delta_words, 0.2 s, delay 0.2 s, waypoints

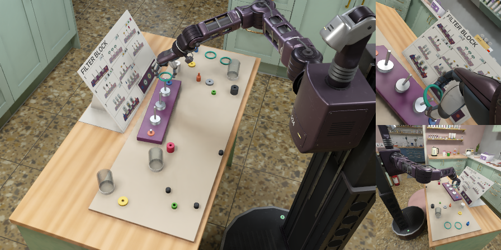R -48 1031 1204, 0 100 0, -100 0 6, 50, tips 13 8 105, 20 68 106, 5 72 105, -8 35 53, -18 33 48. Base. Camera 1168, 3 74 68, 100 -4 0

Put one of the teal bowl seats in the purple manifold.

R left 3 down 4 away 9 cw 1 close 15t500502500i500498500m500501500r500500500l501500501 B500500500
